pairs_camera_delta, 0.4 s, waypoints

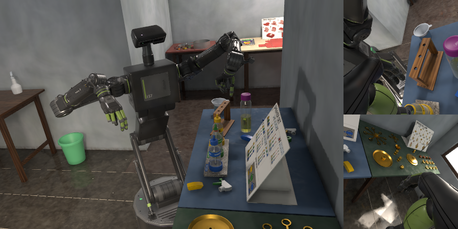R -227 46 1243, 17 93 33, 54 19 -82, 73, tips 15 3 125, 24 91 125, 7 91 125, -10 40 66, -22 39 60. L 290 -116 1480, 12 90 41, 35 35 -87, 50, tips 15 -14 124, 24 -80 126, 7 -80 125, -10 -40 66, -21 -39 59. Base. Camera 1642, -11 -90 -41

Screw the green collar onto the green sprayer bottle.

R: position x=+1 y=+1 z=-1 rotation rx=+0.1 ry=+0.0 rz=+0.0 grip=-1 thumb thumb_x=+0 thumb_y=+0 thumb_z=+0 index index_x=+0 index_y=+0 index_z=+0 ring ring_x=+0 ring_y=+0 ring_z=+0 little little_x=+0 little_y=+0 little_z=+0 | L: position x=+18 y=-8 z=-6 rotation rx=-3.9 ry=-10.8 rz=-10.1 grip=+1 thumb thumb_x=+0 thumb_y=+1 thumb_z=+0 index index_x=+0 index_y=-1 index_z=+0 middle middle_x=-1 middle_y=+0 middle_z=+0 ring ring_x=+0 ring_y=+0 ring_z=+0 little little_x=+0 little_y=+0 little_z=+0 | base forward=+0 left=+0 turn_left=+0.0
